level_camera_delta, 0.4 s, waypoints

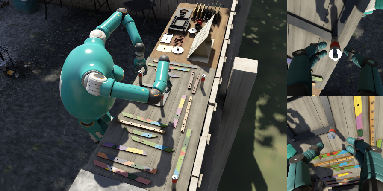R 105 1227 1363, -1 100 -3, 83 -1 -56, 54, tips 0 -36 145, 12 35 146, -12 35 147. L -58 1302 1631, -1 100 -4, -100 -1 0, 40, tips 0 29 145, 12 -28 146, -12 -28 147. Base. Camera 2134, -2 69 73, 100 2 0

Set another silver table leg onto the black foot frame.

R552497347501462501501t500499500i500500500m500501500 L500500499500500500500t500501500i500500500m500500500 B500500500
